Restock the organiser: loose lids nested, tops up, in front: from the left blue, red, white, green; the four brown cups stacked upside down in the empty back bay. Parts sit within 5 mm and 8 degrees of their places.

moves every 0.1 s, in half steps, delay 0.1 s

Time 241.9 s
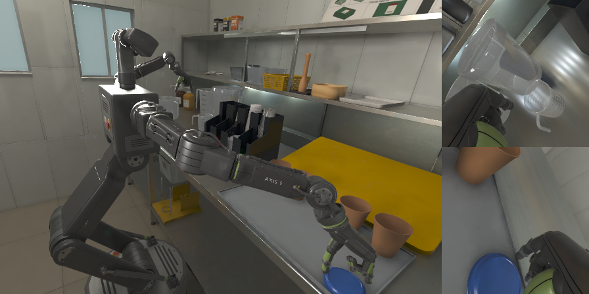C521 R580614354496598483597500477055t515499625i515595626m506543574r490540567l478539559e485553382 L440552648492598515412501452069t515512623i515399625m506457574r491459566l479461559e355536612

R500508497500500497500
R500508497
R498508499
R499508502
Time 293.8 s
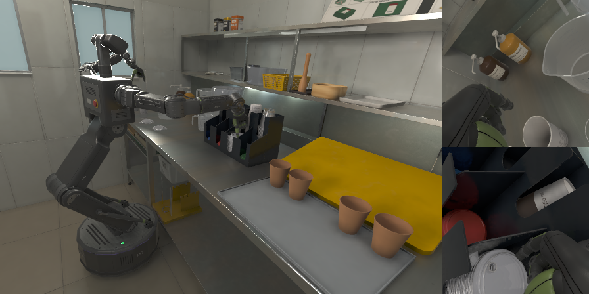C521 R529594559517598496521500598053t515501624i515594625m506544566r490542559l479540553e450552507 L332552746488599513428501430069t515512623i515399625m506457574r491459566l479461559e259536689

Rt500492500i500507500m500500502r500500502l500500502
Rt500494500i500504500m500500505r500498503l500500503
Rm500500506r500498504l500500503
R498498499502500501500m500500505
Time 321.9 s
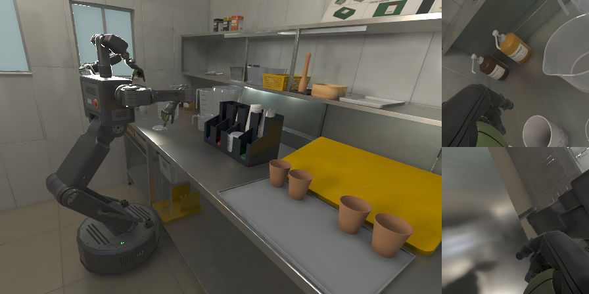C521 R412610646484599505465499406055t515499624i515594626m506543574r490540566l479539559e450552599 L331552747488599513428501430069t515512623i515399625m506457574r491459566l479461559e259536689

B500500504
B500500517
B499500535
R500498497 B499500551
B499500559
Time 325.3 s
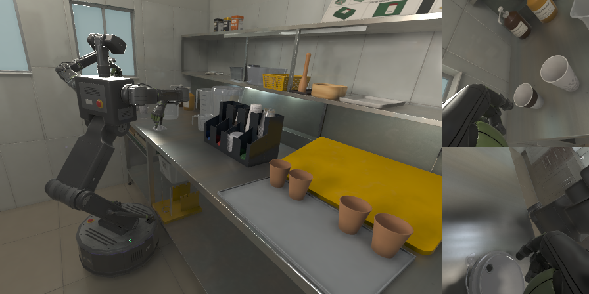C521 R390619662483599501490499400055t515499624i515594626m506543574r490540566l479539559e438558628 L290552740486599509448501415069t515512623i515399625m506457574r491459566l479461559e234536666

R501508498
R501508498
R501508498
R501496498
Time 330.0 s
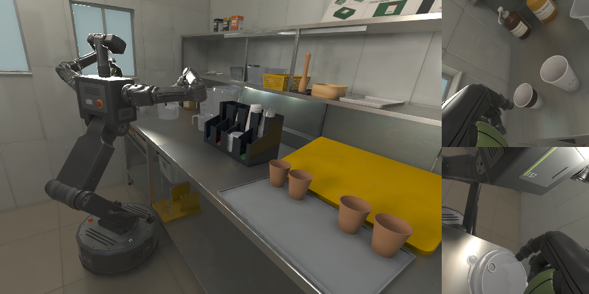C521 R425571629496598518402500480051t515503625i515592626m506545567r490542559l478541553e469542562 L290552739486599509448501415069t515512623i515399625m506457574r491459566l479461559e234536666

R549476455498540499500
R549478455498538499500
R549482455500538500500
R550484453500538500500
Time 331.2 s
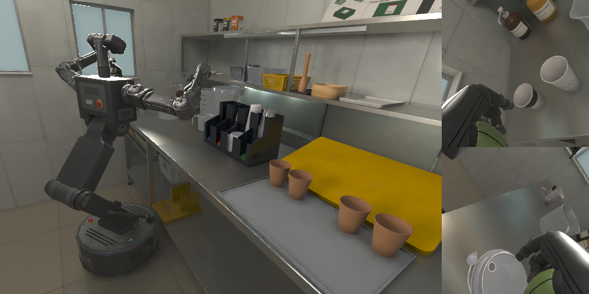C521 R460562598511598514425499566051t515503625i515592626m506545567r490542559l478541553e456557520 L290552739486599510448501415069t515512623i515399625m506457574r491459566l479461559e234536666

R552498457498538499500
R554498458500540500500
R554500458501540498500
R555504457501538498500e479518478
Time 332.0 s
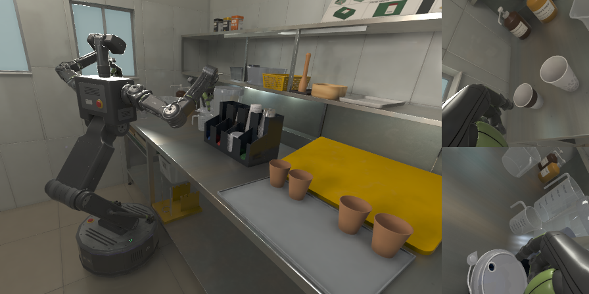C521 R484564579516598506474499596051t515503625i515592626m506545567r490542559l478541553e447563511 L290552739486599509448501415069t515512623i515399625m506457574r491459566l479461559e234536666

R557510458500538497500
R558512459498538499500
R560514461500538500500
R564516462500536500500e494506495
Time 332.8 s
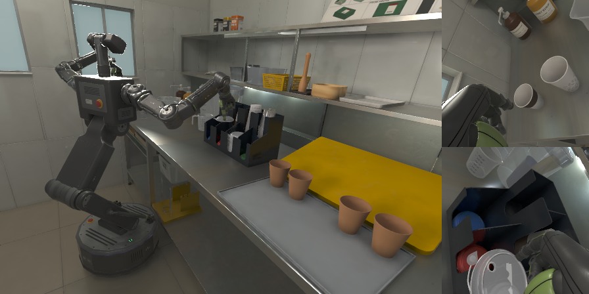C521 R511572561517598498518499598051t515503625i515592626m506545567r490542559l478541553e445563508 L290552739486598510448501415069t515512623i515399625m506457574r491459566l479461559e234535666

R565518483500500500500
R542512493
R518502499
R504498501
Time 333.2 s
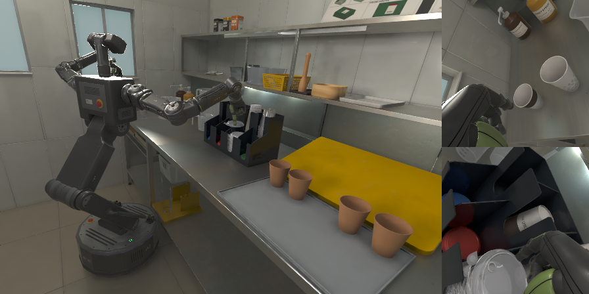C521 R523576557517599498518499598051t515503625i515592626m506545567r490542559l478541553e450560513 L290552739486598510448501415069t515512623i515399625m506457574r491459566l479461559e234536666

hold
hold
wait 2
R498498503
R496498505
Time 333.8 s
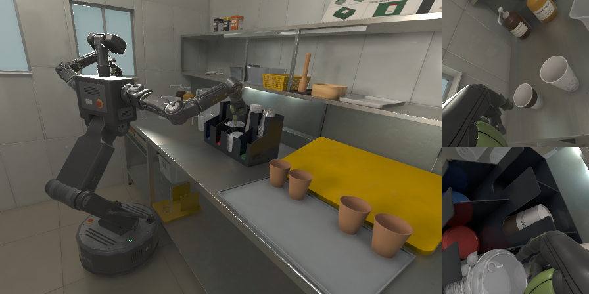C521 R523576557517598498518499598051t515503625i515592626m506545567r490542559l478541553e450560513 L290552739486598510448501415069t515512623i515399625m506457574r491459566l479461559e234536666

Rt502506500
hold
hold
hold
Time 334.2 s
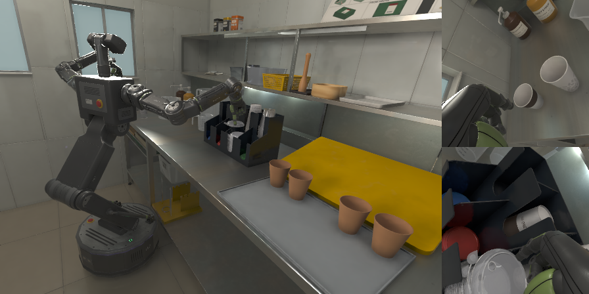C521 R523576558517598498518499598051t516503624i515592626m506545567r490542559l478541553e450560513 L290552739486598510448501415069t515512623i515399625m506457574r491459566l479461559e234536666

Rt499506500
hold
hold
R503500502
R509502505
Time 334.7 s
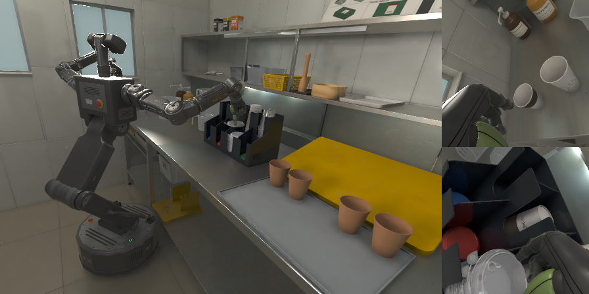C521 R523576558517598498518499598051t515502624i515592626m506545567r490542559l478541553e450560513 L290552739486598510448501415069t515512623i515399625m506457574r491459566l479461559e234536666

R516506505
R523512506
R521522506498498499500
R515530507
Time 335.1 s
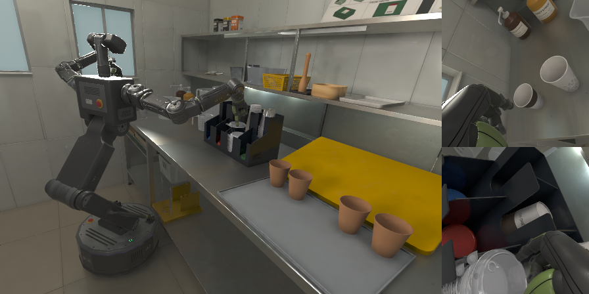C521 R527578559517598498518499598051t515502624i515592626m506545567r490542559l478541553e452558516 L290552739486598510448501415069t515512623i515399625m506457574r491459566l479461559e234536666

R507536503
R500540500500500500500
R497536498
R497530500
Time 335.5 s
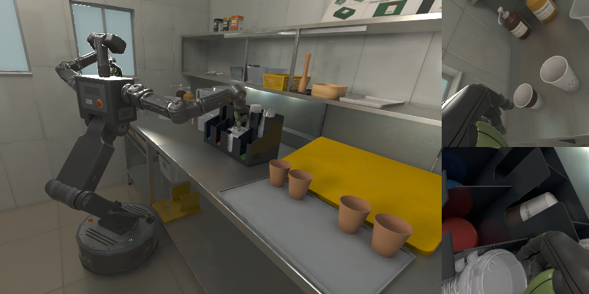C521 R529586559518598497517499598051t515502624i515592626m506545567r490542559l478541553e452559515 L290552739486598510448501415069t515512623i515399625m506457574r491459566l479461559e234536666

R499520502
R499510502
hold
hold
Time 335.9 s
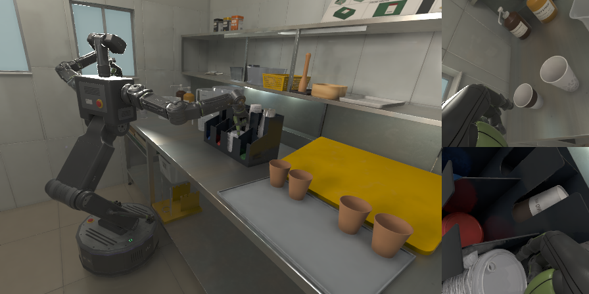C521 R529591559518598497517500598051t515502624i515592626m506545567r490542559l478541553e451560514 L290552739486598510448501415069t515512623i515399625m506457574r491459566l479461559e234536666

R498498499
hold
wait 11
Rt499506500
hold
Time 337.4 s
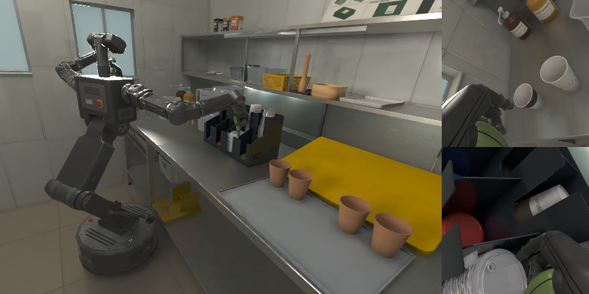C521 R529591559518598497517499598051t515502624i515592626m506545567r490542559l478541553e451560514 L290552739486598510448501415069t515512623i515399625m506457574r491459566l479461559e234536666

hold
hold
hold
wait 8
Ri500495500 L492498491
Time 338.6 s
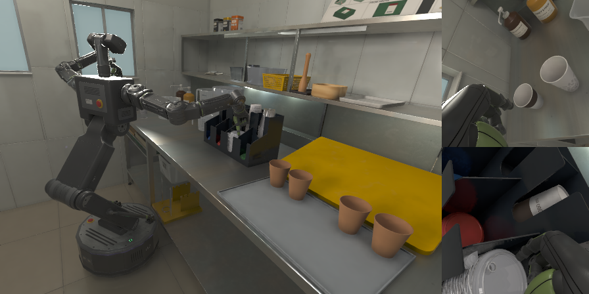C521 R529591559518598497517499598051t514502624i515592626m506545567r490542559l478541553e451560514 L290552739486598510448501415069t515512623i515399625m506457574r491459566l479461559e234536666

Rt500502500i500498500 L482496478
Rt500499500i500501500 L467494461
R498494499t500497500i500503500 L456492449
R498488499t500495500i500504500e505502504 L451492443
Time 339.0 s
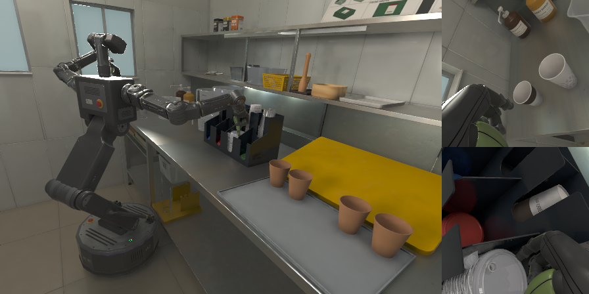C521 R529591559518598497517499598053t514501624i515593626m506545567r490542559l478541553e451560514 L285551733486598510448501415069t515512623i515399625m506457574r491459566l479461559e229540661

R497480500t500492500i500507500m500499503r500500502l500500502e503506505 L454492443
R494462498i500504500m500499505r500498503l500500503 L464494456
R488444498t501497500m500500505r500498504l500500503 L477494474
R470440502499502502500m500500504r500498503 L488500490
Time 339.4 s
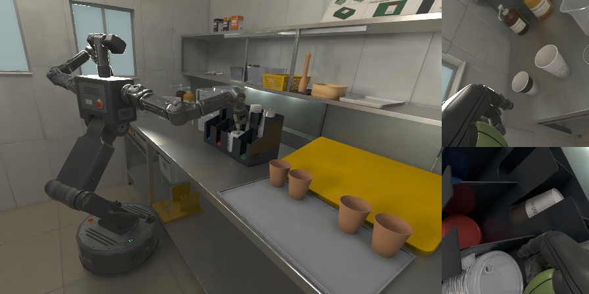C521 R528585558518598498517499598063t514493624i515599626m506544570r490541561l478541556e451560515 L277549722486598510448501415069t515512623i515399625m506457574r491459566l479461559e224545655

R452438512m500500503r500500502l500500502
R437444531500506500500t500501501r500500502 L499500502
R429452551500508500500r500501502l501499503
R424456562500508500500t500501500
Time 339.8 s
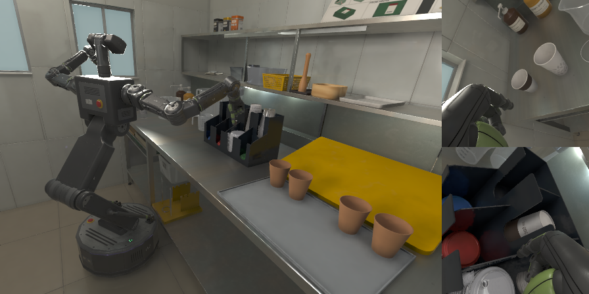C521 R517573563517598497520499598063t515493624i515599626m506544574r490540565l478540558e448560511 L276549721486598510448501415069t515512623i515399625m506457574r491459566l479461559e224545654

R425456568500508500500l500499501e502500501
R425456571500508500500l500499500e508500509
R425456571500508500500e513492513
R425456571502508501500e519486521
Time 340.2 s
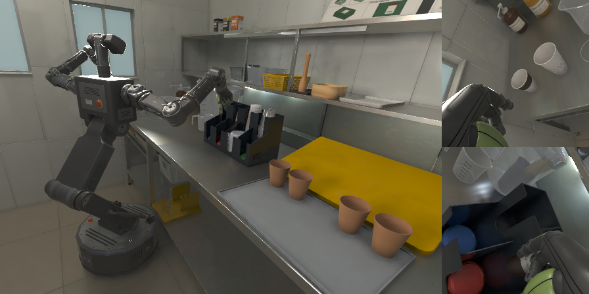C521 R503564576518598496525499597062t515494624i515599626m506544574r490540566l478539560e448561512 L276549721486599509448501415069t515512623i515399625m506457574r491459566l479461559e224545654

R425458568500508503500e526484528
R428456568500508500500
R427456569500508500500
R427456569502508501500
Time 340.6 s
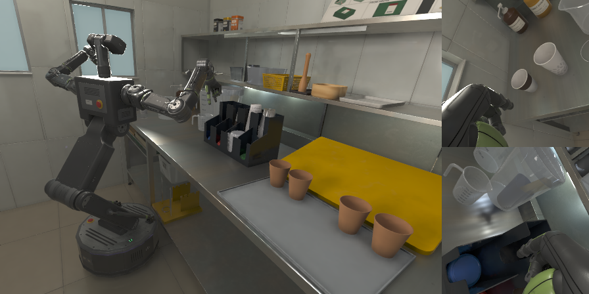C521 R485554592517598495531499595062t515494624i515599626m506544574r490540566l479539559e455555520 L276549722486599510448501415069t515512623i515399625m506457574r491459566l479461559e224546655

R428458568502506501500
R430460565500506500500
R437462560
R453470547
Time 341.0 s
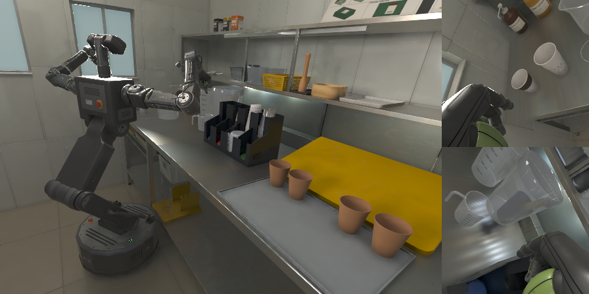C521 R470545607517598494535499593062t515494624i515599626m506544574r490540566l479539559e463548534 L276549722486599510448501415069t515512623i515399625m506457574r491459566l479461559e224546655

R469480529
R486490512502502501500
R496496502
hold
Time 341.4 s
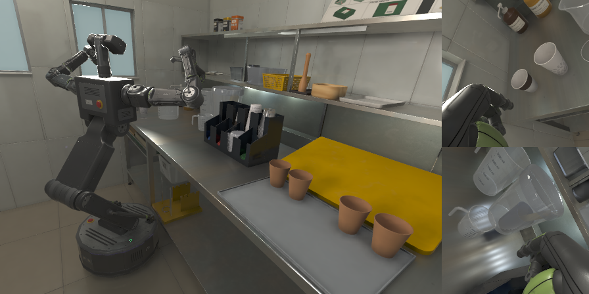C521 R464542613516599494536499593062t515494624i515599626m506544574r490540566l479539559e465545539 L276549722486599509448501415069t515512623i515399625m506457574r491459566l479461559e224546655

hold
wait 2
R501500498
L502498501
R501500498
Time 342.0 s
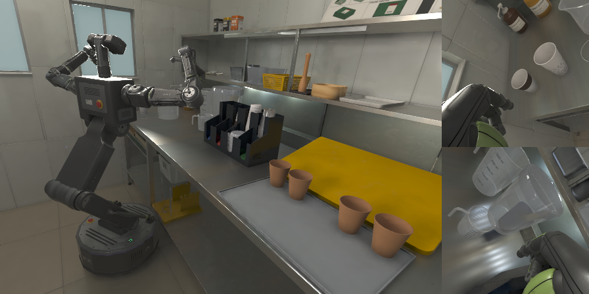C521 R464542612516599495536499593062t515494624i515599626m506544574r490540566l479539559e465545539 L276549722486599509448501415069t515512623i515399625m506457574r491459566l479461559e224546655

hold
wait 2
R501494498e498492496 L500494500e498494499
R501482498e498478496 L500482500e498482499
R500466500e500464497 L501466498e498466499
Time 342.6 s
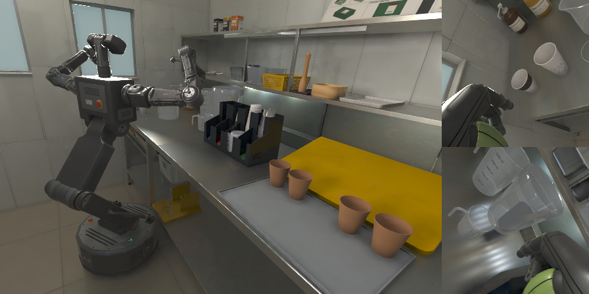C521 R464541612516599494536499593062t515494624i515599626m506544574r490540566l479539559e465545539 L276549722486599509448501415069t515512623i515399625m506457574r491459566l479461559e225545655

R500452500e500454500 L501452498e500454500
R500444500e500448503 L500444500e502448501
R500442500e501448506 L500442500e502448501
R500448500e502452504 L498448499e502452501
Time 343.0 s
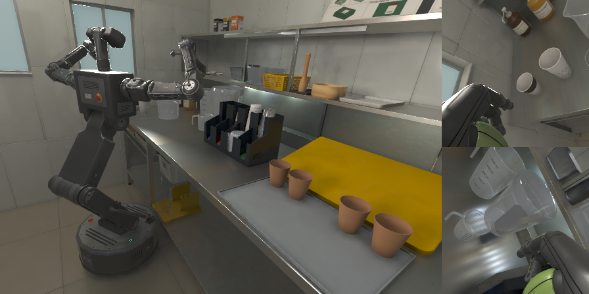C521 R464530613516599495536499593062t515494624i515599626m506544574r490540566l479539559e465533539 L276538722486599509448501415069t515512623i515399625m506457574r491459566l479461559e225533655

R501458498e500458497 L498458499e498458499
R500472497e498466490 L498472499e497466495
hold
hold
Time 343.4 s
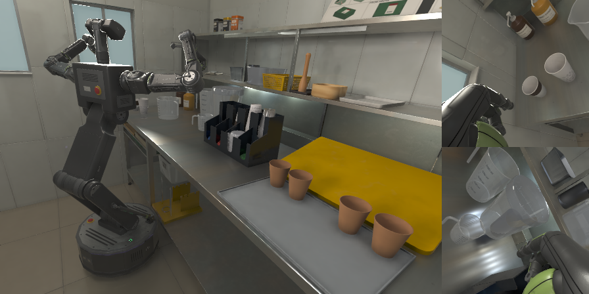C521 R464522613516599495536499593062t515494624i515599626m506544574r490540566l479539559e465526538 L276530722486599509448501415069t515512623i515399625m506457574r491459566l479461559e224526654

hold
hold
hold
hold
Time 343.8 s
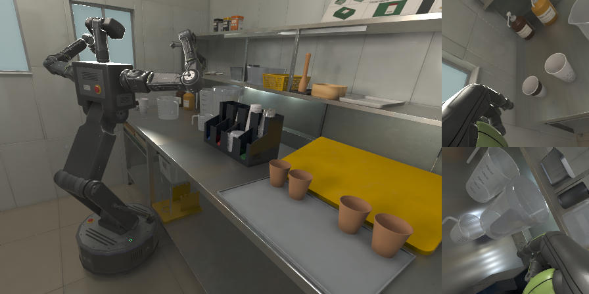C521 R464523613516599495536499593062t515494624i515599626m506544574r490540566l479539559e465526538 L276531722486599509448501415069t515512623i515399625m506457574r491459566l479461559e224526655

B499499500
B497495500
B494489500
B490482500
B485476500
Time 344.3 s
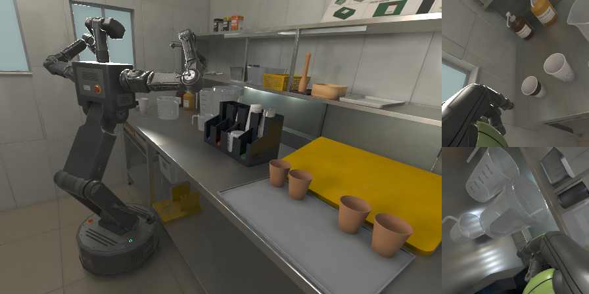C521 R465523611516598494536499593062t515494624i515599626m506544574r490540566l479539559e468526534 L277531720486599509448500415069t515512623i515399625m506457574r491459566l479461559e227526651

B481470500
B478464500
R501498496 B475458500
B472454500
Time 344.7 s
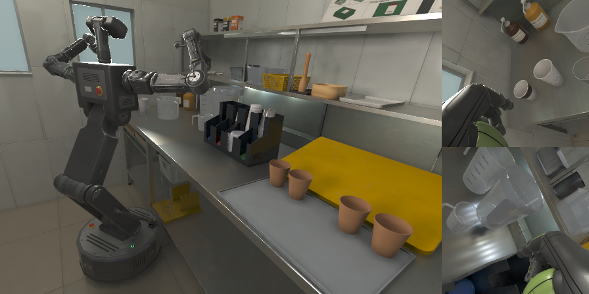C521 R474523596516599495536499593062t515494624i515599626m506544574r490540566l479539559e477526519 L286530706486599509448501415069t515512623i515399625m506457574r491459566l479461559e236526636

B470450499
B468446499
B466443500
B464440500
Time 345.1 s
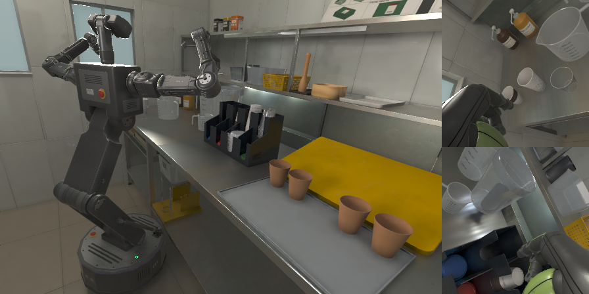C521 R489523575516599494537499593062t515494624i515599626m506544574r490540566l479539559e491526497 L300531684486599509448501415069t515512623i515399625m506457574r491459566l479461559e251526613

B463439500
B463438500
B463438500
B463438499
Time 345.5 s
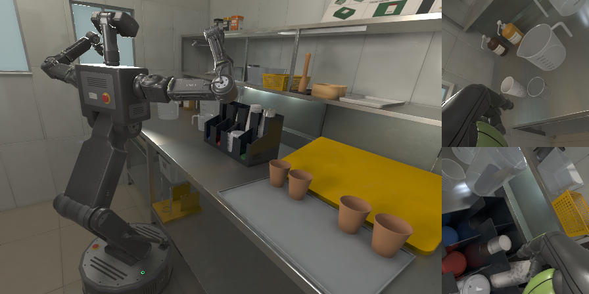C521 R505523548516599495536499593062t515494624i515599626m506544574r490540566l479539559e508526471 L317530658486599509448501415069t515512623i515399625m506457574r491459566l479461559e268526587

B463439499
B465442500
B466444500
B468447500
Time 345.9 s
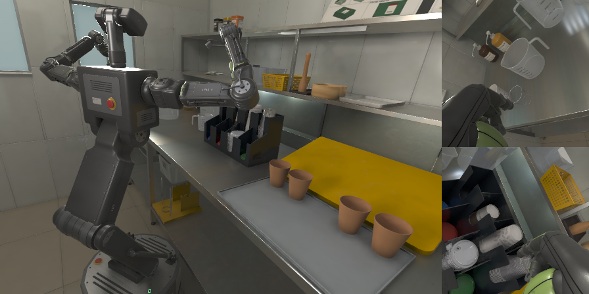C521 R520523525516599495537499593062t515494624i515599626m506544574r490540566l479539559e520526452 L332530636486598510448501415069t515512623i515399625m506457574r491459566l479461559e280526568

B471451500
B474456500
B476460500
B479466500
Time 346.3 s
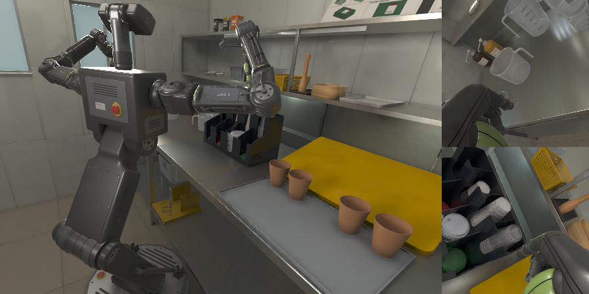C521 R535523502516599495537499593062t515494624i515599626m506544574r490540566l479539559e537526427 L347530612485598510448501415069t515512623i515399625m506457574r491459566l479461559e296526543

B483471500
B487478499
B490484500
B494491500
